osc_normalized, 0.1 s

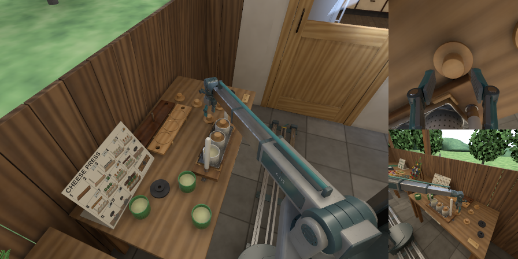R 622 -686 72, 0 0 -100, -50 -86 0, 54. Base. Camera 329 331 1030, 25 -64 -73, -93 -36 -1

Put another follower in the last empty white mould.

[0.000, -0.001, -0.019, 0.000, 0.000, 0.000, -0.13, 0.000, 0.000, 0.000]
